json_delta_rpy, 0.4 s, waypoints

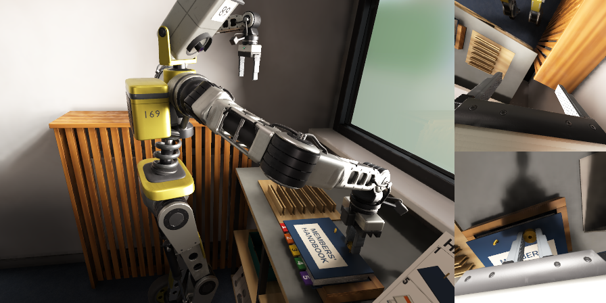R 372 -496 97, 1 0 -100, -36 -93 0, 23. L 373 151 468, 0 0 -100, 0 100 0, 110. Base. Camera -180 -840 590, 39 83 -39, 91 -41 4

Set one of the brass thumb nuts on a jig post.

{"right": {"position": {"x": -0.6, "y": 0.2, "z": -8.8}, "rotation": {"roll": 0.1, "pitch": 0.2, "yaw": 1.3}, "grip": 0.00}, "left": {"position": {"x": 1.0, "y": -1.1, "z": -0.4}, "rotation": {"roll": 0.1, "pitch": 0.1, "yaw": 0.0}}}
